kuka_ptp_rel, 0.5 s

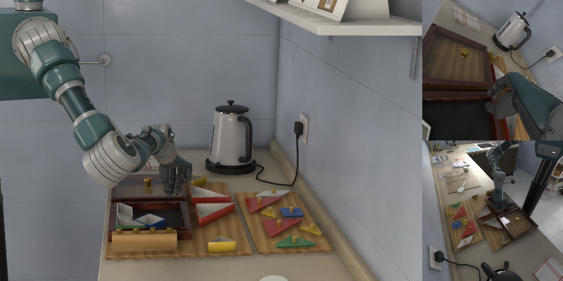R joints 23 49 -58 118 33 -49 18, 413 -64 77, 2 3 -100, 72 69 3, 13, tips 15 33 124, 23 61 126, 6 61 126, -10 40 66, -21 39 60. Torso joints 817. Base. Camera -150 -1790 744, 35 90 -27, 93 -36 2

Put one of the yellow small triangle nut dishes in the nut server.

PTP_REL {A1 16.30, A2 -20.15, A3 -7.33, A4 -23.16, A5 16.84, A6 -0.91, A7 -22.39}
GRIP(13.6)
